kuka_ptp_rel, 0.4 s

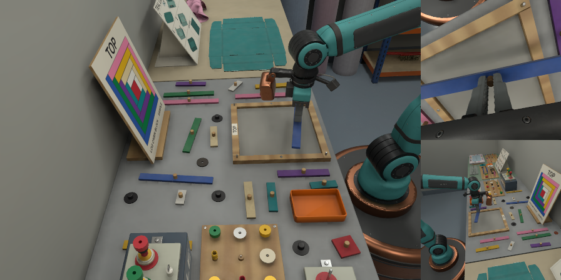R joints -10 -20 125 0 75 20, 436 65 96, 0 1 -100, 19 98 1, 10. Camera 638 907 767, 7 -74 -67, -100 -3 -6

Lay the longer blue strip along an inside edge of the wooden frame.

PTP_REL {A1 3.32, A2 -2.67, A3 5.04, A4 -0.06, A5 -2.22, A6 -9.79}
GRIP(0.1)
